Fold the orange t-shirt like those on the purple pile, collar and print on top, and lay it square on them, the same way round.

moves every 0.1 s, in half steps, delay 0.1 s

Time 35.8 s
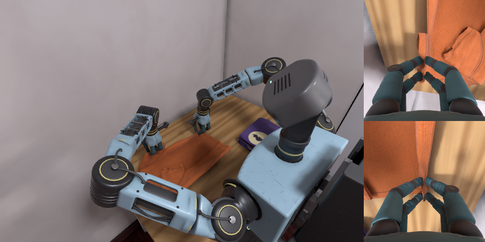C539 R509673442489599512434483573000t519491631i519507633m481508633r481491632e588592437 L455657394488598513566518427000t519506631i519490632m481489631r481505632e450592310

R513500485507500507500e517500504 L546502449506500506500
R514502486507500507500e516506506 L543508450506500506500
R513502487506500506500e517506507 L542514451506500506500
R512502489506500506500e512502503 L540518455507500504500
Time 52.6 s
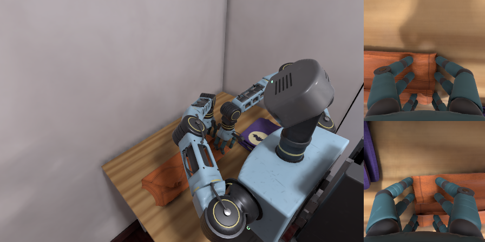C539 R536679415493600499426494433042t518471631i519529631m481529631r481471631e608603443 L517679435498600493574506567042t519529631i519471631m481471631r481529631e496608367

hold
L499504497
hold
Ri500501500 Lt499501500
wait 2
Rt500505500i500495500m500495500r500505500 L498504496t500496500i500505500m500505500r500495500
R496504495 L496504492
R493504493m500495500r500505500 L494504491t501496500
R491504492t500504500i500495500m500495500r500505500 L492502490t501496500i500505500m500505500r500495500
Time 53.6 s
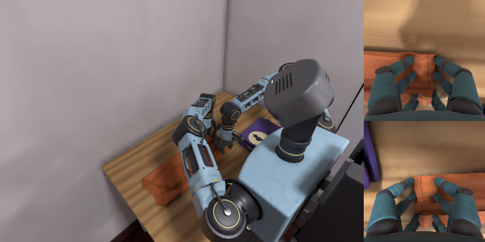C539 R536679414493600499426494433035t518474631i519525631m481525631r481475631e607603443 L517679435498600493574506567035t518525631i519474631m481475631r481525631e495607367

R491504492t500504500i500495500m500495500r500505500 L492502490t500496500i500505500r500495500
R492502490t500504500i500496500m500495500r500505500 L492504490t500496500i500505500m500504500
R492504490t500504500i500496500m500495500r500505500 L492504490t500496500i500504500m500504500r500495500
R492504490t500504500i500496500m500495500r500505500 L491504489i500504500m500504500r500495500
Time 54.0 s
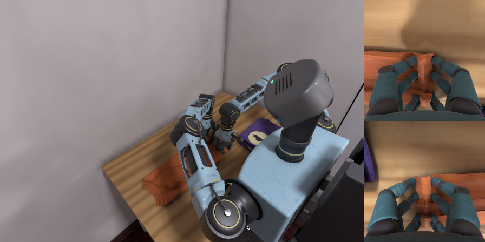C539 R535679413493600499426494433026t518478631i519520631m481519631r481481631e606603443 L515679434498600493574506567025t519521630i519479631m481480631r481520631e493607366

R491504492t500504500i500496500m500495500r500505500 L491504489t500497500i500504500m500504500
R491502492t500504501i500497501m500495500r500505500 L491504489t500497500i500504500m500504500r500495500
R491502492t500504500i500497501m500495500r500505500 L491502492t500497501i500503501m500504501
R491504492t500505500i500497501m500495500r500505500 L491504492t500497501i500503501m500504501r500495500
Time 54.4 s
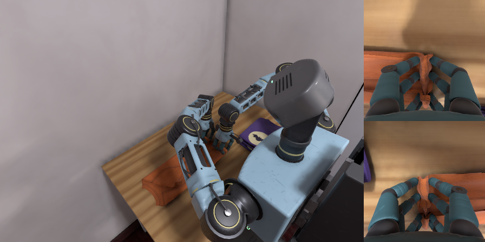C539 R533679412493600499426494433016t518482631i519514630m481514631r481485631e604603443 L514679432498600493574506567016t519517631i519485630m481485631r481516631e492606366

R493504493t500505500i500497501m500495500r500505500 L493504493t500496500i500503501m500504500r500495500
Rt500505500i500497501m500495500r500506500 Lt500495500i500503501m500505500r500495500
Rt500505500i500497501m500495500r500506499 Lt500495500i500503501m500505500r500494500
R498504496t500505500i500497501m500495500r500507499 Lt500495500i500504501m500505500r500494500
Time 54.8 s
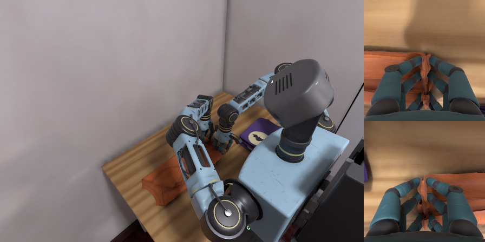C539 R533679412493600499426494433007t518487631i519510631m481510631r481488632e603603443 L513679432498600493574506567009t519514632i519489631m481489631r481513632e491605365

Rt500506500i500496501m500494500r500506499 Lt500494499i500504500m500506499r500493499
Rt500507499i500495500m500493499r500503498 Lt500497499i500501500m500507499r500492499
Rt500508497i500491497m500489496r500513495 L499506497t500498499r500491498
Rt500521489i500473484m500471482r500532482 Lt500486494i500518491m500520490r500479489
Rt500530480i500460468m500459466r500545466 Lt500475486i500534478m500535476r500464475
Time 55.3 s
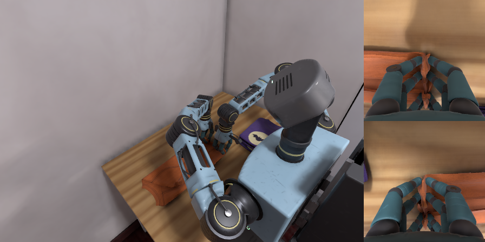C539 R532679411492600499426494433003t518489632i519509632m481508632r481488633e603602443 L513679432498600493574506567007t519513632i519490631m481490633r481511633e491605365

Rt500533477i500457462m500456460r500548459 Lt500468479i500543464m500544461r500455460
hold
hold
Rr500547460
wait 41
R502500501501500498500 L501498498501500498500
R503492502502500497500 L503492499503500495500
R503486502506500494500 L504484501504500493500
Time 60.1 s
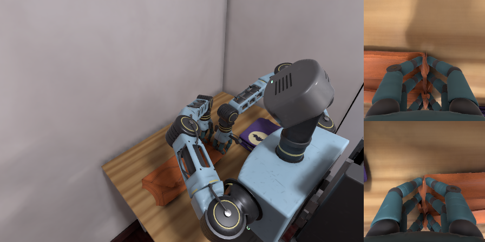C539 R532679411493600499426494433001t518491631i519508631m481507632r481489632e603602442 L513679432498600493574506567002t519510630i519491630m481492631r481509632e490605365

R504478501507498493500 L504478501507500493500
R506472499508498491500 L504472501507500493500
R506468502508500491500 L506468502508500491500
R507466504508500491500 L508466506508500491500
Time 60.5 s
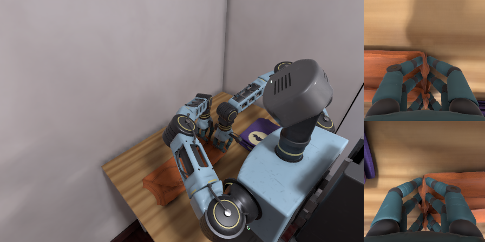C539 R533675412497600503426500433001t518490631i519508631m481507632r481489632e602600442 L514675432502600496574501567002t519510630i519492630m481492631r481509632e488603363

R510466507509500489500 L510466507509500489500
R512466508511500488500 L512464508511500488500
R513464509511500488500 L512464508511500488500
R513464509511500488500 L513464509511500488500m500542463
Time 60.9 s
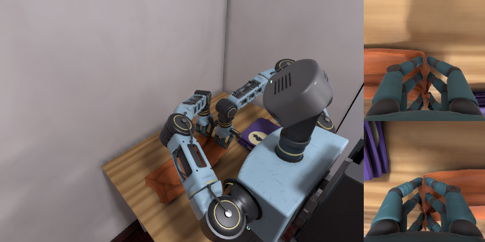C539 R535670414503600508426507433001t518490631i519508631m481507632r481489632e601596441 L516669434508600502574493567002t519510630i519492630m481492631r481509632e485601362

R515464510511500488500 L514464512511500488500
R515466513512500486500 L515466513512500486500
R517468514512500486500e495476489 L517468514512500486500
R519470515511500488500 L519470515511500488500e499492494
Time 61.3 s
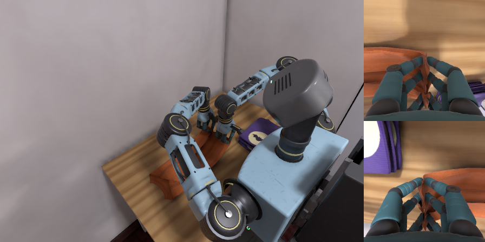C539 R538664416510599514427517434001t518490631i519507631m481507632r481489632e600593439 L519664437515598508573483566002t519510630i519492630m481492631r481510632e484599361

R520472516511500488500i500458463 L520470516511500488500
R522472517511500488500 L523472516511500488500
R522474517511500488500 L522474517511500488500
R520476516509500489500 L520476516509500489500
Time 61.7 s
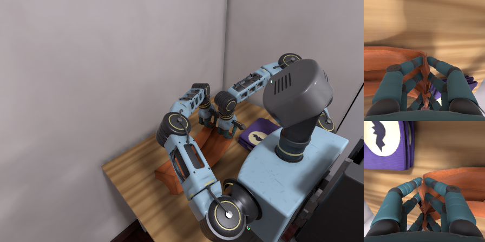C539 R542659420516597520429525435001t518490631i519507631m481506632r481489633e601590438 L522659440522597514572474565002t519510630i519492630m481492631r481510632e484598360

R520480516509500489500 L519478515508500491500
R519482515508500491500 L520482513508500491500
R518486512508500491500 L518486512508500491500
R515488510507500493500 L517488511507500493500
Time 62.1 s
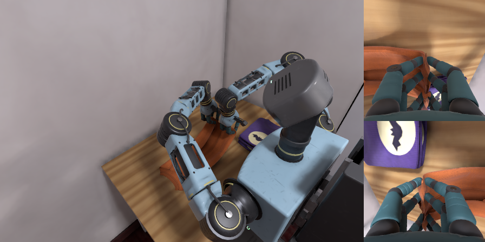C539 R545655423521595525430532436001t518490632i519507631m481506631r481489633e603589437 L526655443527595518570468563002t519510630i519492630m481492631r481510632e485599361

R513490509506500494500 L513488509506500494500
R508492506m500457461 L508492506
hold
R501498498501500498500
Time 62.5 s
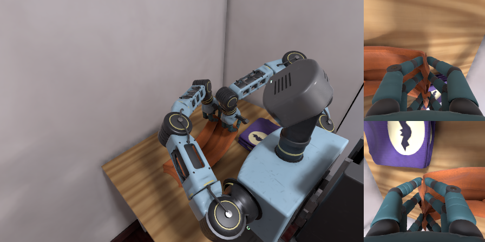C539 R547654425524593527431536437001t518490632i519507630m481506631r481489633e604588437 L528654445530593521569464562002t519510630i519492630m481493631r481510632e485599361

Li500541465
hold
hold
hold
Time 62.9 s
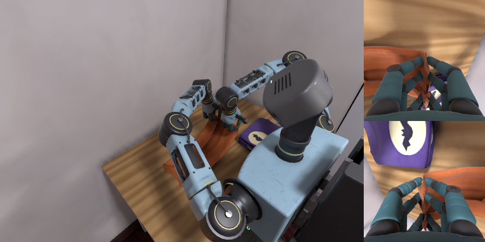C539 R547654425524593528431536437001t518490632i519507630m481506631r481489633e603588437 L528654445530593521569464562002t519510630i519492630m481493631r481510632e485599361

R499498497
R494494494 L496494492
R489490488499500502500 L489490488500500500500
R485488483 L485486483499500502500
R482486481498500503500 L482484481498500503500
R480484479498500503500 L478484478498500503500
